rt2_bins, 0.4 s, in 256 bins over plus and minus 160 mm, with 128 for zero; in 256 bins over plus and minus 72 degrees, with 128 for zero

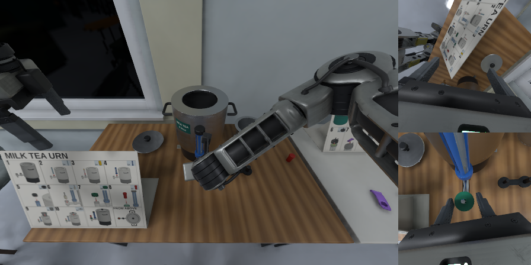R 367 0 164, 52 10 -85, 19 -98 0, 51. L 343 332 390, 0 0 -100, 94 35 0, 110. Base. Head 0 45. Camera 121 1 590, 71 1 -71, 1 -100 0

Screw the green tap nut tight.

0 127 128 128 128 128 196 136 128 128 128 128 128 128 0 128 128 128 128 128
